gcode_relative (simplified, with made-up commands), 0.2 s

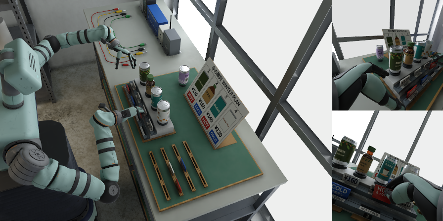R 555 -13 77, 51 36 -78, 86 -18 48, 0, tips 16 52 96, 18 63 107, 3 60 105. L 579 274 114, -18 -69 -71, -97 26 0, 74, tips 13 5 105, 18 -80 107, 4 -84 106. Base. Camera 358 -796 1089, 25 58 -78, 93 -35 4

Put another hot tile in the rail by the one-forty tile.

T1 G91 G1 X-0.2 Y10.6 Z-11.0 A-0.5 B-0.1 C-0.2 S0.0
T2 G91 G1 X0.0 Y0.0 Z0.0 A0.0 B0.0 C0.0 S74.7
